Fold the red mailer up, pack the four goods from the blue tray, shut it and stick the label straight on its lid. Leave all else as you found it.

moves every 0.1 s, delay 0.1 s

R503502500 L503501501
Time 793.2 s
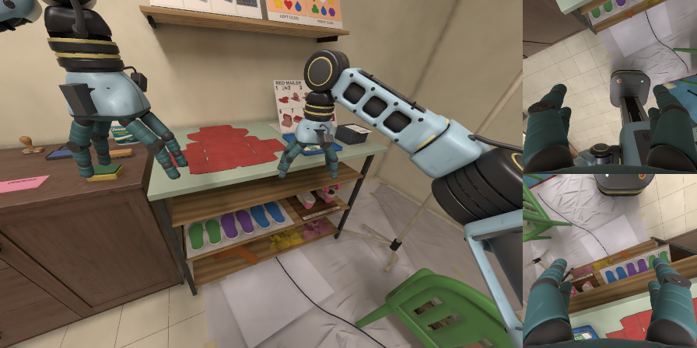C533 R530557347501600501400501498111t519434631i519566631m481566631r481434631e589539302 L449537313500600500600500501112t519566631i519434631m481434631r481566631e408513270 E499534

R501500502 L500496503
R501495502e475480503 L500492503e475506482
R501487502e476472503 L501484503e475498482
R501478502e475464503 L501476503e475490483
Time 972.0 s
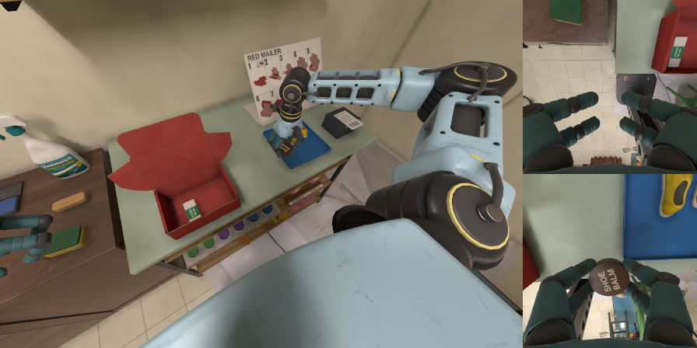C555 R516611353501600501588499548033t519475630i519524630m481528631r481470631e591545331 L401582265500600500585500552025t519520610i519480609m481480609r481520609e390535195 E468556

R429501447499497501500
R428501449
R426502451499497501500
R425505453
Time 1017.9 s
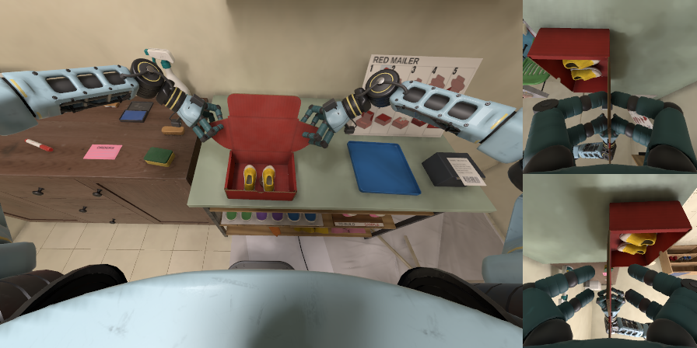C558 R534599351429571501497498400034t519477609i519528612m481526611r481473612e618551283 L470600352571571497502501600001t519508609i519492610m481492610r481508610e403539288 E500559

Rt500505500i500497498m500497499r500502498 Lt500490493i500513489m500512489r500488489
Rt500505500i500497498m500496499r500503498 Lt500488490i500516485m500516485r500484485
Rt500505500i500496499m500496499r500503498 Lt500490491m500515486
Rt500505500m500494499r500504499 Lt500490492i500515487m500514487r500486487
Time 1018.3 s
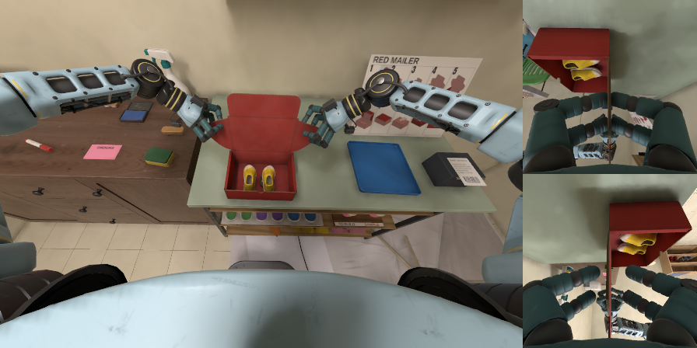C558 R534600351429571501497498400025t519483609i519524610m481523609r481475610e618551283 L470600352571571497502501600000t519506608i519493608m481493608r481506608e403539288 E500559

Rt500505500i500496500m500495500r500504500 Lt500491493m500514488
Rt500505500i500495500m500495500r500505500
Rt500505500i500495500m500495500r500505500
Rt500505500i500495500m500495500r500505500
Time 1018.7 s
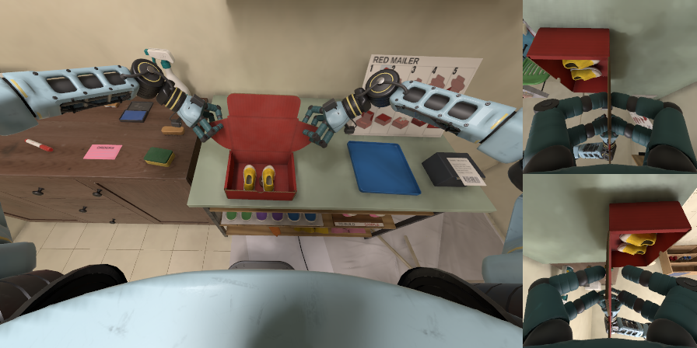C558 R534599351429571501497498400014t519489609i519519609m481517609r481480609e618551283 L470600352571571497502501600000t519506608i519493608m481493608r481506608e403539288 E500559

Rt500505500i500495500m500495500r500505500
Rt500505500i500495500m500495500r500505500
Rt500499500i500495500m500495500r500505500
Ri500495500m500495500r500505500
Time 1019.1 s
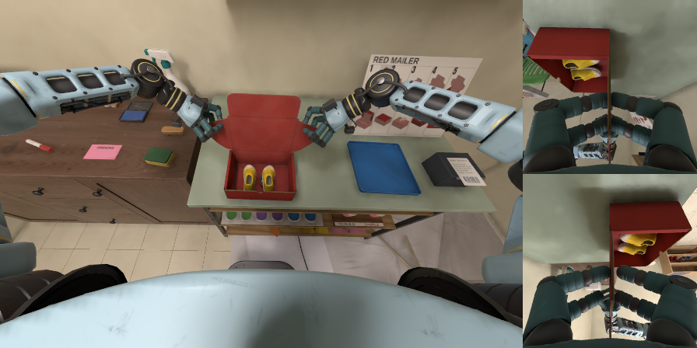C558 R534599351429571501497498400003t519494609i519514609m481511609r481486609e618551283 L470600352571571497503501600000t519506608i519493608m481493608r481506608e403539288 E500559

Ri500495500m500495500r500505500
Ri500495500m500495500r500505500
R500503500i500495500m500499500r500505500 L503501499
R499504500i500495500m500501500r500505500 L504503499
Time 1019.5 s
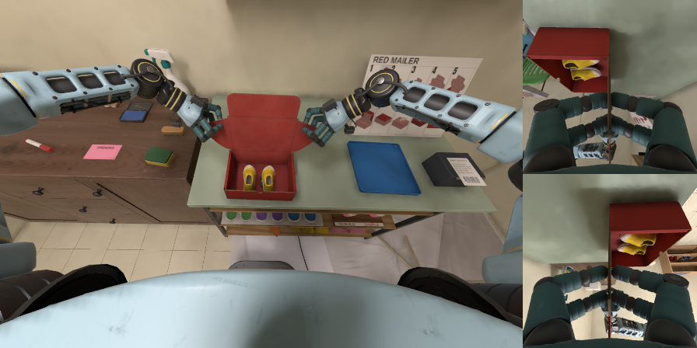C558 R534600351429571501497498400001t519491609i519508609m481507610r481491609e618551283 L470600352571571497502501600000t519506608i519493608m481493608r481506608e403539288 E500559

Rt500502498i500497497m500496497r500503497
R499504499500502500500t500507495i500492493m500489492r500509493 L505502498500499500500
R500503497500510500500t500510491i500487487m500484486r500513487 L504502496500491501500
R500503495500520500500t500510492i500486487m500484486r500515487 L504502493500480501500
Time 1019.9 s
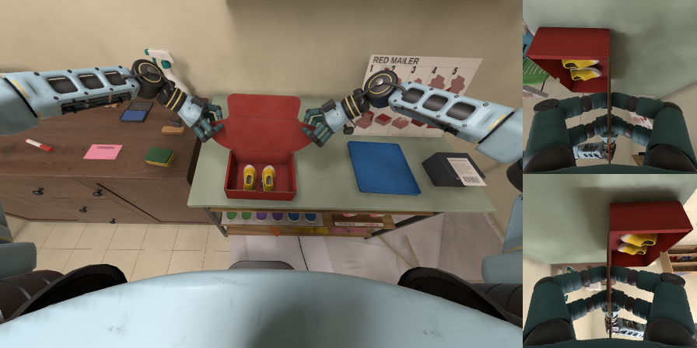C558 R534600351430571503494498400000t519493607i519506607m481506608r481493608e619551283 L470600353571571499500501600000t519506608i519493608m481493608r481506608e403539288 E500559

R500503492500532499500i500487489m500485487r500514488 L505503489499467502500
R499502490500541499500t500509494e503467493 L506503487499459502500e468494461
R498502490500541500500m500485488e497461499 L509502488500459501500
R498502491500537501500r500513489e491462506 L512502489500463500500
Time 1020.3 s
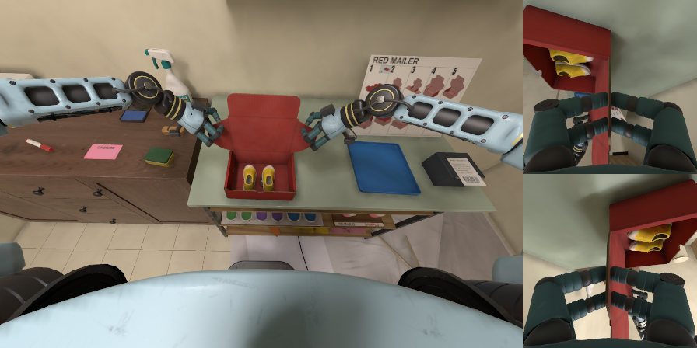C558 R533600349438573529458500409000t519493607i519505607m481506607r481493607e624546277 L470600351565572524464501593000t519506608i519493608m481493607r481506607e397534281 E500559

R498502493500532502500e486471513 L513503491499466499500e495475481
R497502494500530502500e484483518 L512505490495466498500e493487484
R496502494500530501500e482495524 L512507489497468500500e490499487
R496502496500532501500 L512506491500470502500i500514488r500487489e484516489
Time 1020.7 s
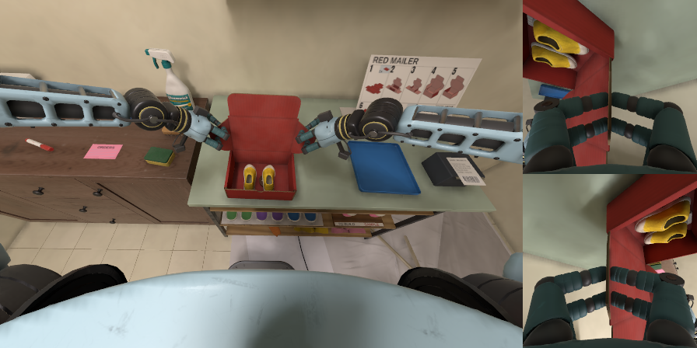C558 R532600347450572548431499428000t519493607i519505607m481506607r481493607e624542275 L471600349553573544435502576000t519506608i519493607m481493607r481506607e400523279 E500559

R495501498501533500500 L512505495501467501500e479532492
R495501499501534501500 L511503496501465500500e483533496
R495501499501534501500e459501548 L511503497502466501500e489531501
R494501499502534500500e454513552 L511502498502466501500e496527506
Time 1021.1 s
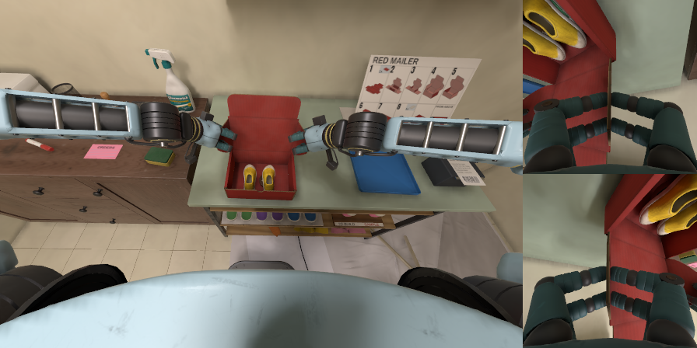C558 R530600346469572562410499456000t519493608i519505607m481506607r481493607e622544280 L474600347534573559413501549000t519506608i519493608m481494607r481506607e400531283 E500559

R492501499502534500500e450541552 L512502498502466501500e496541509
R493501499501532500500e446563547 L512502498502468501500e495561509
R494501500501529501500e443572539 L510502499502471501500e495576505
R500502500500514501500e459557523 L504502500501487500500e483569486
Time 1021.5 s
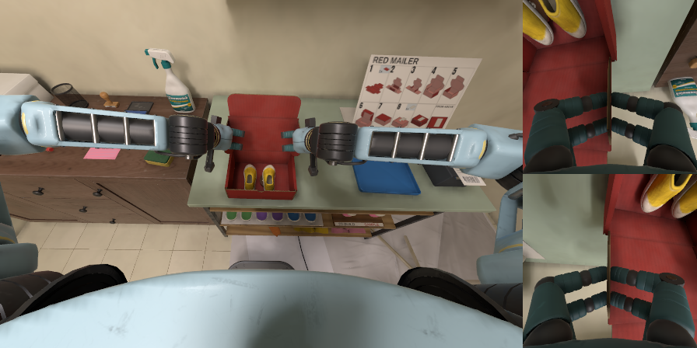C558 R528600345492572569401500489000t519493608i519505607m481505608r481492608e613559287 L476600346512572568401500517000t519506608i519493608m481494607r481507607e404546290 E500559

R505502500500491501500 L497503501500509500500e464544462
R511503500500469501500 L492504502500530500500
R514503502500455501500 L489504503500545500500
R515503504500451501500 L490504504500549499500
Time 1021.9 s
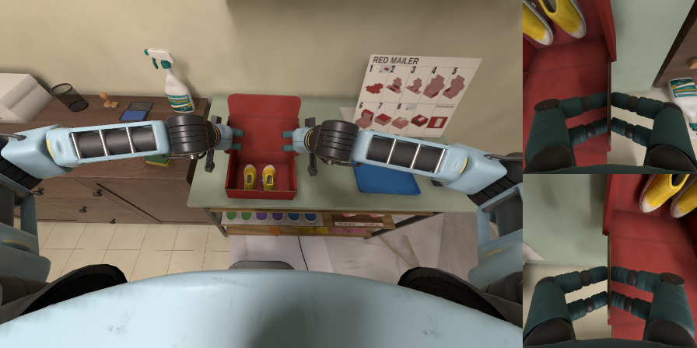C558 R529600345479572566405500470000t519493608i519506607m481505608r481492608e619565280 L475600347524573564407500536000t519506608i519493608m481494607r481507607e397557284 E500559

R514503507500453502500t500509493i500488491m500487488 L491504506500548498500m500512490r500487490
R512501507501462502500t500505497i500494496m500493495r500507495 L494502506501538498500t500495497i500507495m500506496r500493496
R510498505501474502500t500499500i500500499m500501500r500499500 L495499504501526498500t500501500i500499500m500499500r500501500
R507498502t500497500i500502499m500502500r500497500 L497498502501514498500t500502500i500498500m500498500r500503500
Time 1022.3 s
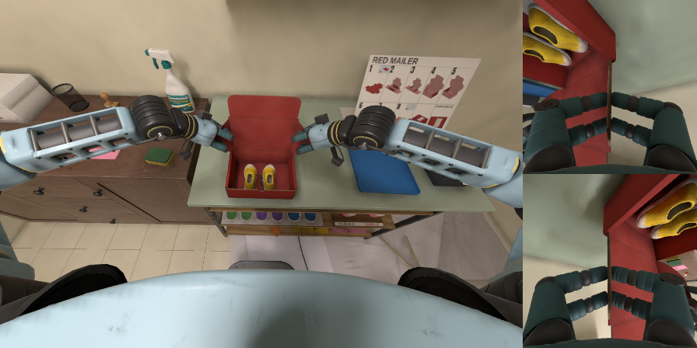C558 R532600347452572551427499432000t519492608i519506608m481506608r481492608e626561271 L472600348551572547431501572000t519506608i519492608m481493608r481507607e391555275 E500559

R505498500500493501500t500496500i500504500m500504500r500496500 L500499499500507499500t500504500i500496500m500497500r500505500
Rt500489500i500513500m500513500r500488500 Lt500511500i500489500m500489500r500512500
Rt500480503i500521503m500523502r500482504 Lt500519503i500479503m500479503r500519504
Rt500484504i500517504m500519503r500485504 L503502498t500518503i500483503m500482503r500516504
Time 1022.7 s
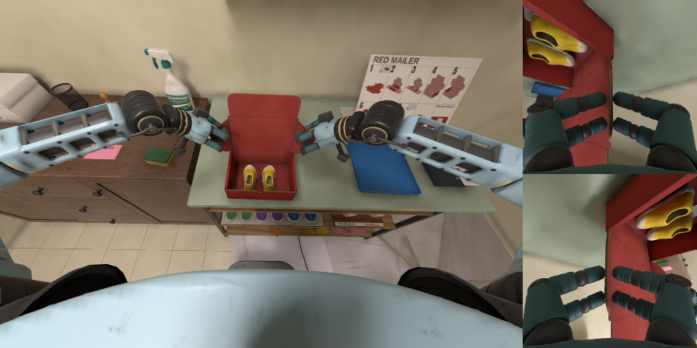C558 R532599346449571548431499428019t519481609i519517609m481517609r481482609e627561270 L471599348554571545435501576018t519517609i519483609m481483609r481517608e390555274 E500559

Rt500491503m500511502r500491503 Lt500511503i500490503m500489503
Lt500503501
Rm500501501 Lm500499501
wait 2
R503503499 L503503498
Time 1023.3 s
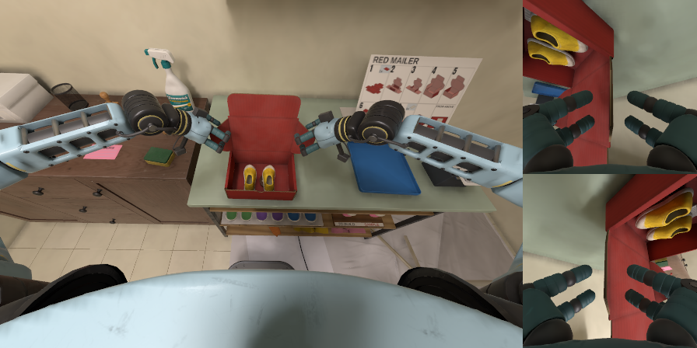C558 R532599346449571548431499428039t519472612i519527612m481528612r481473612e627561270 L471600348554571544436501576038t519527612i519473612m481473612r481527611e390555274 E500559

hold
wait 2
R503501498 L502501497
R507495494501499502500 L497495492501499499500
R513488489503498503500 L491487486503499498500
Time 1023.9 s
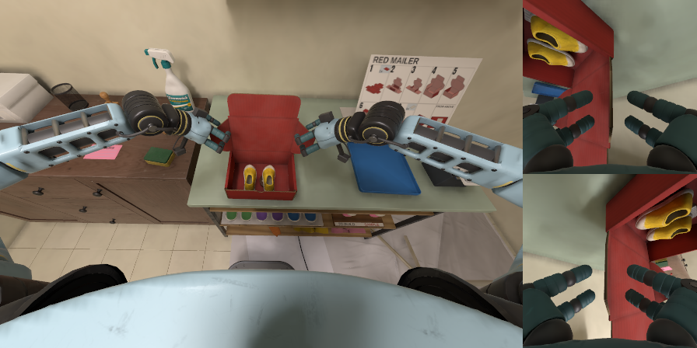C558 R532599346449571548431499428039t519472612i519527612m481528612r481473612e627561269 L471600348554571544436501576038t519527612i519473612m481473612r481527611e390555273 E500559

R520481483504498505500 L484479480504499496500
R526480481505497506500t500499501i500501501m500501501r500498501 L480478479504500494500t500501501i500499501m500499501r500502501
R531497492506490510500 L475494492505508490500
R537517509508481512500 L471515509507516488500
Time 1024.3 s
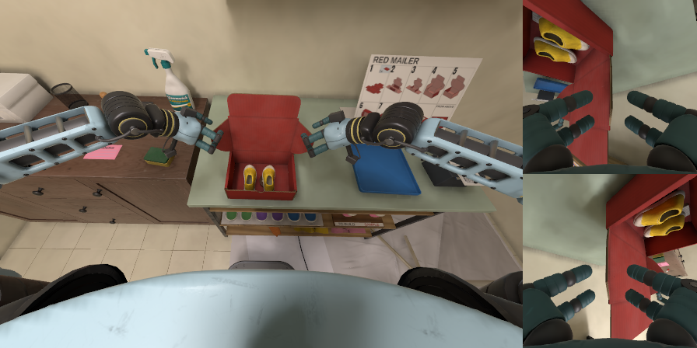C558 R538593342445566551432499427039t519472612i519528612m481528612r481472612e632557259 L465593343557566548435501576039t519528612i519472612m481472612r481528612e385553262 E500559

R541535524510475513500 L466531526509522485500r500501501
R539539532510475515500 L466536534510522484500
R520529528509482513500 L485526529509517487500e506516512
R499517520 L507513519e507510515
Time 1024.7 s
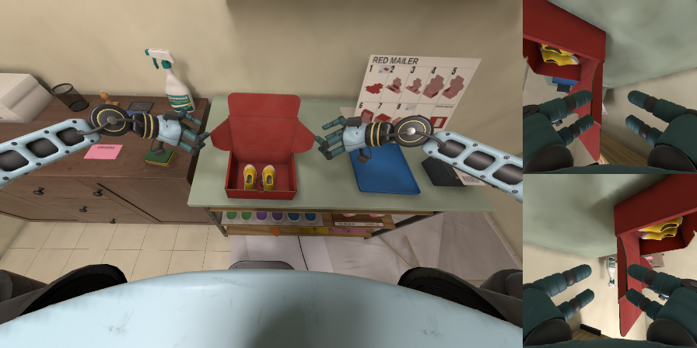C558 R548601348426554540450496413041t519471613i519528613m481529613r481472613e631563259 L455601350576553537454503589040t519528613i519472613m481472613r481529613e385558262 E500559

R487507508 L521504506
R484504498 L523501497
R485503492502498499500 L522501490
R485503488502498499500t500499501i500501501m500501501r500499501 L521501487t500501501i500499501m500499501r500501501
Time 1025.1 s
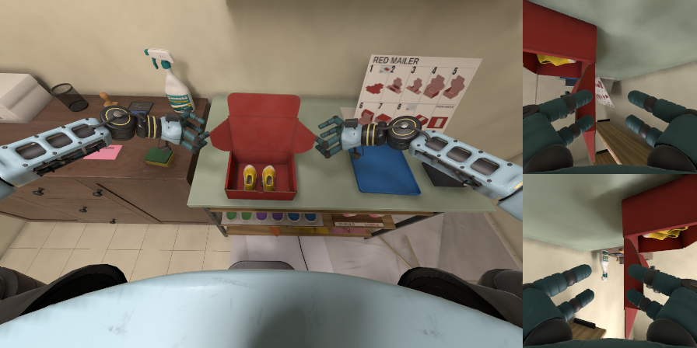C558 R544603351421548538456498410041t519471613i519528613m481529613r481472613e629566262 L459603352581547536459501591040t519528613i519472613m481472613r481529613e387559266 E500559

R483503487502497499500 L523501486500501501500
R480503489501495500500t500495503i500505504m500506504r500495504 L526501487499504501500t500505504i500495504m500494505r500505504
R477502493500488501500t500496503m500506505 L529500491500512501500i500495503m500493505
R474501498500480501500m500506505 L531500497500520501500m500493505
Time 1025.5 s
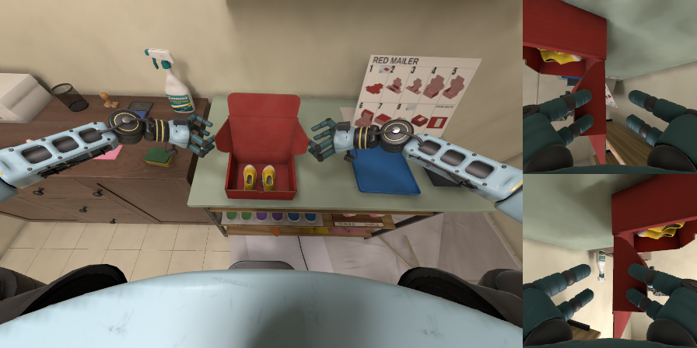C558 R537603348420548536458499409046t519469615i519531615m481531615r481469615e628567264 L465603349582547534461501592046t519531615i519469615m481469615r481531615e387559268 E500559

R471500503500474501500m500505503e467513552 L533500502500526500500
R469500506500472501500t500506495i500494495m500497496r500506495e459512559 L536501505499528500500t500494495i500506495m500504496r500494495
R466502505500474501500t500506495i500494495m500495495r500506495 L537502503499525500500t500494495i500506495m500506495
R466503503500479500500t500508493i500492493m500491492r500509493 L537503501500520500500t500492493i500509493m500509492r500491493
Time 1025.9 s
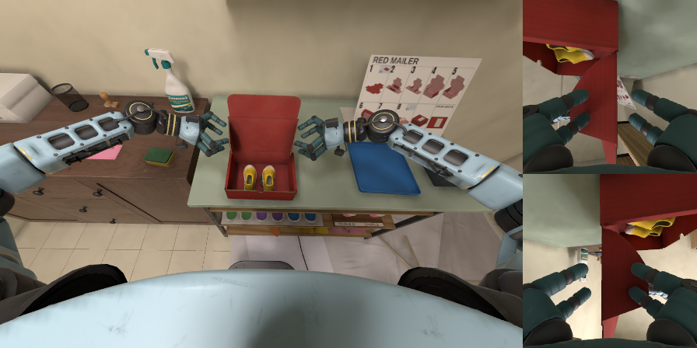C558 R528603348413547514483499401045t519470614i519531615m481532616r481469615e621571275 L475603349588547511487501599045t519530615i519469615m481468616r481531615e395562279 E500559

R471504503500487500500t500509496i500491496m500491495r500509496 L532503501500513500500t500491496i500509496m500509495r500491496
R477503505t500510498i500491497m500491497r500509497 L526502503t500491497i500509497m500509496r500491497
R484503506t500511500i500490499m500501501r500499501 L519502505500502501500t500490499i500510499m500499500r500501500
R490502507t500499500i500494499r500496501 L514501506t500501500i500506500
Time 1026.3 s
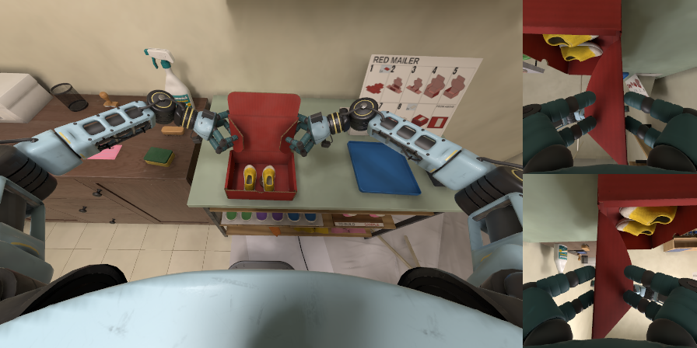C558 R518603349412547501498499400024t519480609i519521610m481522610r481478610e614573282 L484603349589546498502501600025t519520609i519479609m481477610r481522610e402564286 E500559

R494502505500500500500i500495500m500505502 L509501505i500505500
Ri500495500 L506501503i500505500
Ri500495500 Li500505500
Rt500504498i500497498m500495498r500504498 Lt500497499i500502499m500503499r500497499
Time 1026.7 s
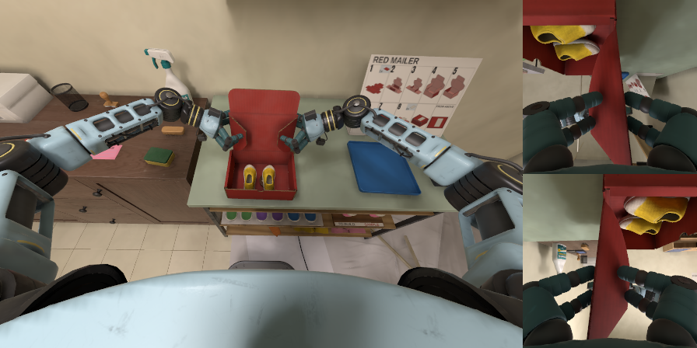C558 R516603350412547501498499400021t519478609i519515609m481527611r481474611e612573284 L487603351588547498502501600021t519522610i519485609m481474610r481526611e404564288 E500559

Rt500506498r500505498 Lt500495498i500503498m500505498r500495498
Ri500498497m500494497r500506497 Lt500495497i500503496m500506497r500494497
Rt500505498i500496497m500495497r500505498 Lt500495497i500505496m500506497r500495497
Rt500506498i500494497m500495497r500505497 Lt500495498i500506497m500506497r500495497
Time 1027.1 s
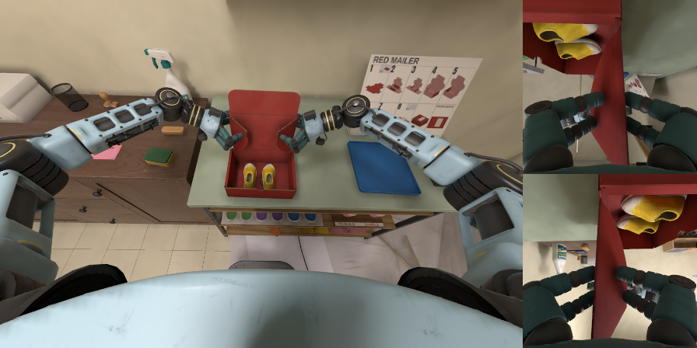C558 R516603351412547501498499400015t519481608i519513608m481523610r481478609e612573284 L487603351588547498502501600016t519519608i519487608m481478609r481522609e404564288 E500559

Rt500506498i500493497m500495497r500504497 Lt500495499i500506498
Rt500506498i500493498r500504498 Lt500495498i500506498m500504498r500496498
Rt500506498i500493498m500496498r500504498 Lt500495498i500506498m500505498r500496498
Rt500506497i500493497m500495497r500504498 Lt500494498i500507497m500505498r500495498
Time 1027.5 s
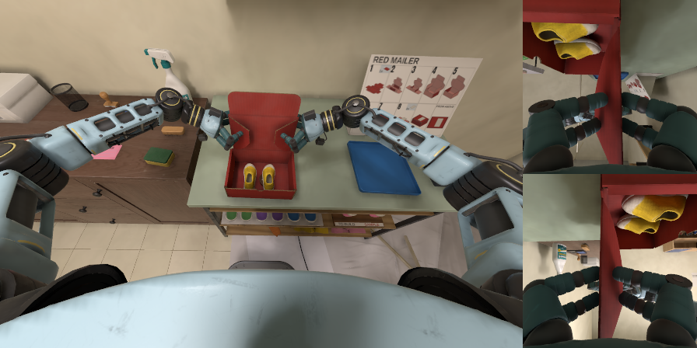C558 R516603350412547501498499400008t519486608i519509607m481518607r481483606e612573284 L487603351588547498502501600009t519516608i519491607m481483606r481518606e404565288 E500559

Rt500506497i500492496m500495497r500505498 Lt500494498i500507497m500505498r500495498
Rt500506497i500492495m500495498r500505498 Lt500494497i500508496m500505498r500495498
Rt500506497i500492495 Lt500494497i500508496m500505499r500495498
Rt500507497i500491495m500496499r500504499 Lt500493497i500509495m500505499r500495498
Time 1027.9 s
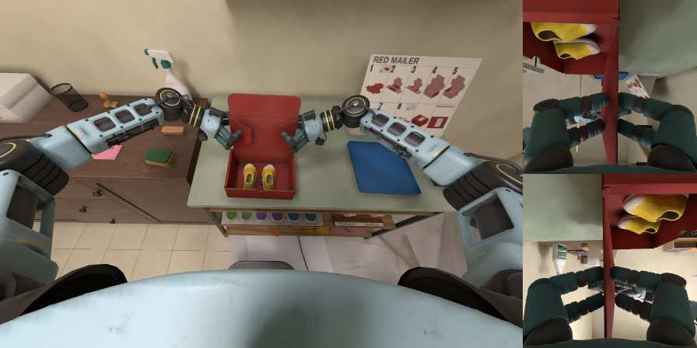C558 R516603350412547501498499400001t519489607i519506607m481513604r481488604e612573284 L487603351588547498502501600002t519513607i519494607m481488604r481513605e404565288 E500559

Rt500507497i500490494m500496499r500504499 Lt500493497i500509495m500504499r500495498
Rt500508496i500489493m500496499r500505498 Lt500493497i500510494m500504499r500495498
Rm500496498r500505497 Lt500493496i500511493m500504498r500495497
Ri500488491 Li500511492
R502502496505500500500 L501501495505500500500m500504497
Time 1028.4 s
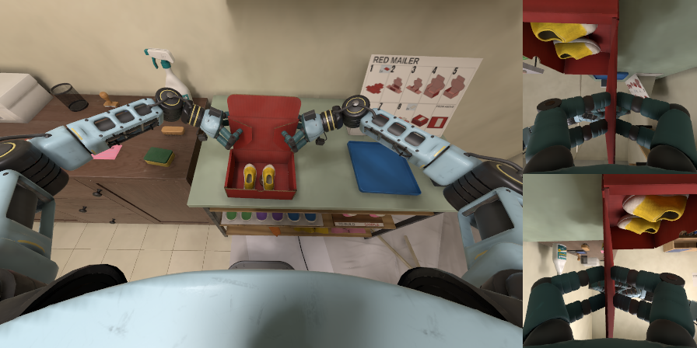C558 R516603351412547501498499400000t519490608i519506608m481510604r481490605e612573284 L487603351588547498502501600000t519511608i519495608m481491604r481511605e404564288 E500559

R502503489515500500500 L501502488515500500500
R502505482524500500500 L501504481525500500500
R502508477531500500500i500487490m500495497r500506496 L501506476531500500500t500492495i500511491m500504496r500494496
R503511476533500500500t500509493i500485488m500494495r500507494 L501509475534500500500t500491494i500513489m500506495r500492494
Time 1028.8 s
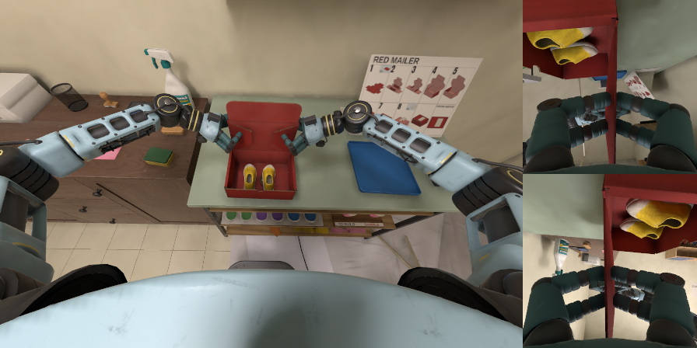C558 R516604347412547511498519402000t519490608i519506608m481510604r481490605e617574279 L487604347589546508501481598000t519511608i519495608m481492604r481511605e399565283 E500559

R504514476534500500500t500510493m500493495r500508494 L502512476534500500500t500490493i500514488m500507494r500491493
R505517478535499500500i500485487m500493494r500508493 L502514477535500500500
R506519479537498499500 L503516479534500500500i500515487m500507494r500490492
R506519483533498499500t500506496i500491493m500496497r500505496 L503515482530500500500e483510465
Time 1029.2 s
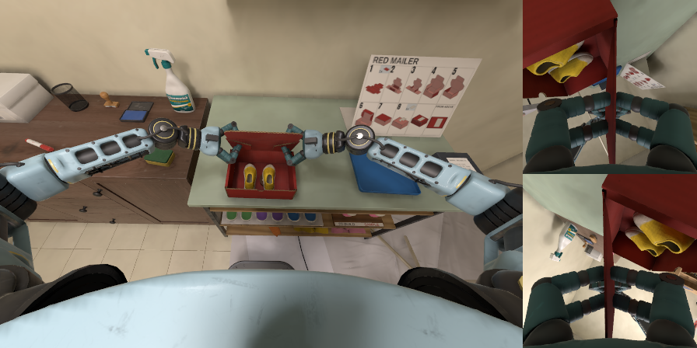C558 R516607341413541527499554416000t519490608i519506608m481509603r481490604e623576270 L487607341589539524501446584000t519511608i519495608m481492604r481510605e393568274 E500559

R507515489523499499500t500501500i500499500m500499500r500501500 L503511489
R506510495512499500500t500498500i500502500m500502500r500498500 L503507494510500501500
Rt500496500i500504500m500504500r500496500 L503503498
R506506500t500491499i500514499m500510501r500491501 Lt500493495i500512491m500504496r500494495
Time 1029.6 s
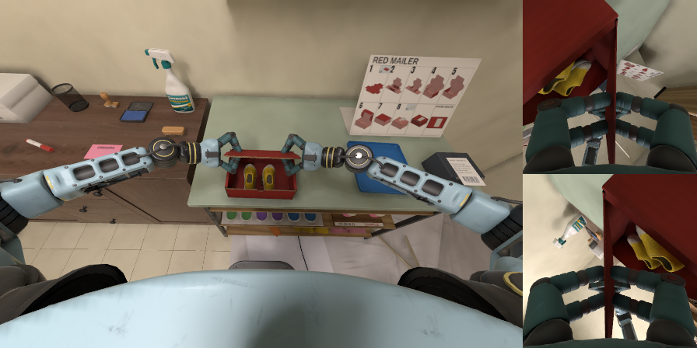C558 R516610338413536534499568427004t519487609i519508609m481511604r481488605e623578265 L487610338589534530501432573000t519510608i519495608m481492604r481510605e391570270 E500559

Rt500481504i500526504m500525512r500476511
Rt500478508i500527508m500530516r500475515 Lt500492494i500514489m500506495r500492494
Rt500485508i500517508m500529514r500485510 Lt500490493i500515487m500507493r500490492
Ri500507505m500526509
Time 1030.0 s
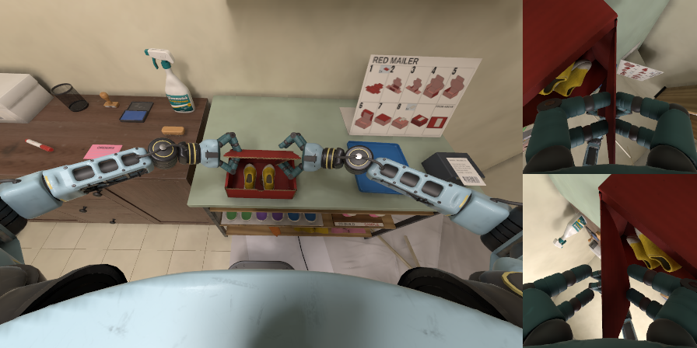C558 R516610338413536534499568426048t519467616i519532615m481536618r481466617e623579265 L486610338589534530501432573000t519511608i519495608m481492603r481511605e391570270 E500559

Rt500498501m500520504 Lm500507494
hold
Rm500508499
R513504500m500503498
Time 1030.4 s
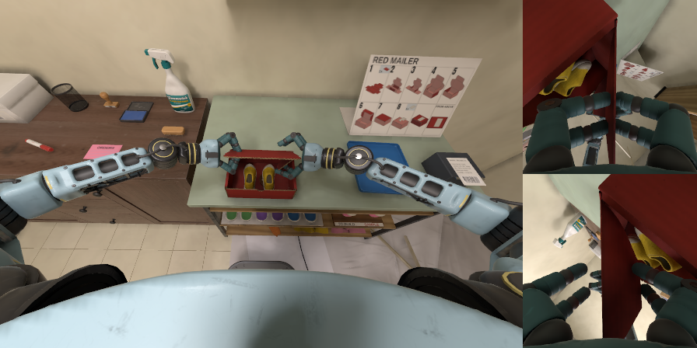C558 R516610338413536534499568426052t519466617i519534617m481551624r481465618e623579265 L486610338589534530501432573000t519510608i519495608m481492603r481510605e391570270 E500559

R530503499m500493498
R549497498500499497500m500490497
R564485497495501492500m500488496
R561471494489502484500m500491497
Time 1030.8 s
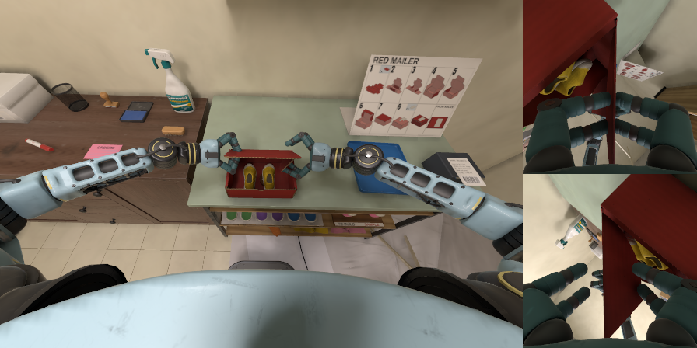C558 R526608337414538534500566425052t519466617i519534617m481542622r481465618e628574259 L486610338589534531501432573000t519510608i519495608m481493603r481511605e391570270 E500559

R543456491480506476500m500494498
R522445488475509469500t500506495i500494495m500492494r500506495
R502436487471513461500m500492494r500507495
R487432486468517456500t500506495i500494495m500493494r500506495 Lt500492495i500514489m500506494r500491493
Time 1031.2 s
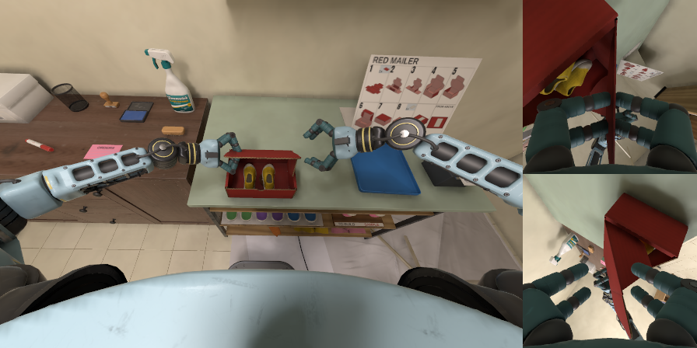C558 R534593333431567525511545411043t519471613i519530614m481533617r481469615e631560261 L486610338589534530502432573000t519510608i519495608m481493603r481510605e391570270 E500559

R467443489466518452500m500494495r500504497e415461624 Lt500494497i500510493m500503497r500495496e494501488
R447461492466517451500t500501499i500498499m500498499r500502499
R431485495469515454500t500503499i500495498m500494498r500505498 Li500511492m500504496r500494495
R423503497473512459500t500501500i500499500m500499500r500501500e344455585 Lt500492495i500513490m500506495r500492493
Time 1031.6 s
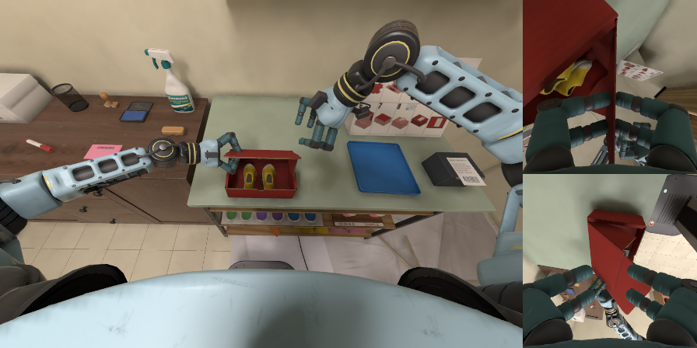C558 R522580331474597502507504400037t519473611i519527612m481528613r481473612e609550292 L486610338589534530501432573000t519511609i519495608m481492604r481511605e391570270 E500559

R430515497482508471500t500499500i500500499m500499498r500500499e362463553 Lt500491494i500514488m500507493r500491492
R443521497491505483500t500499500 Li500515487r500490491
R464523492t500499500i500501500 Lm500507493
R482522487r500499500
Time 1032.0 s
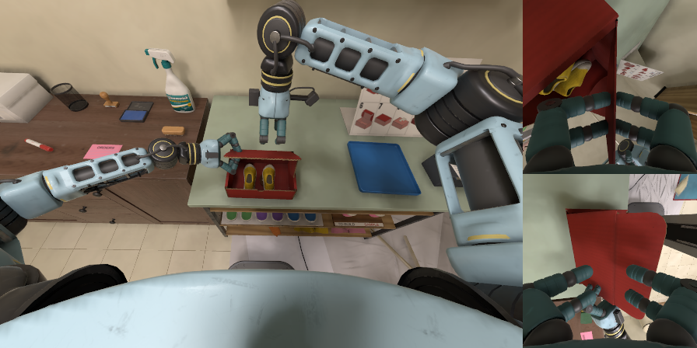C558 R503585329499599487498487401037t519473611i519527611m481527611r481474611e581544305 L487610338589534530501432573000t519511609i519495608m481492603r481511605e392570270 E500559

R494521483503500499500
R499519483504500500500
R501519484505500500500
R501519487506500501500 Li500513489m500506495r500491493
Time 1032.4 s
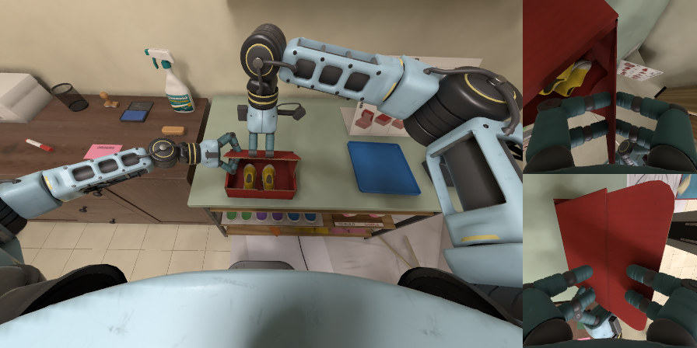C558 R500591325500600490498490401037t519473611i519527611m481527611r481473611e581545305 L487610338589534530502432573000t519511609i519495608m481492603r481510604e391570270 E500559

R502521490507500500500 Lt500494496i500511492m500504497r500494496
R502522493508500500500m500501501 Lt500492495i500513490m500506495r500493494
R502524496508500500500i500501501 Lt500491494i500514488m500509493r500493493
R502524500509500500500i500502501 Lt500490493i500514487m500511491r500493494
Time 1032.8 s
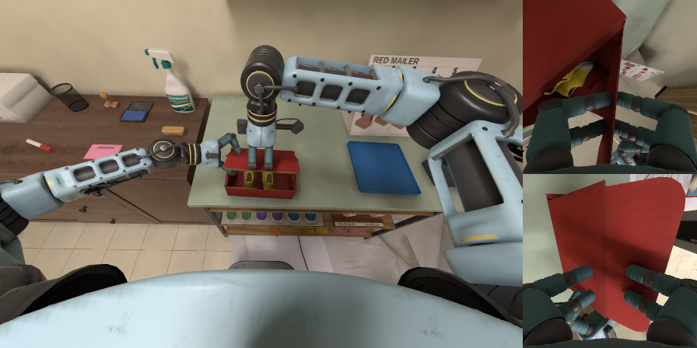C558 R500596322500600498498498400036t519473611i519526610m481525610r481473611e583546304 L487610338589534530502431572000t519511609i519496609m481489604r481508603e391570270 E500559

R503524504509500500500 Lm500512490
R503523508509500500500m500503503 L504499500r500496497
R503520510508500500500i500502502m500503503 Lm500512489
R503517511508500499500m500503503
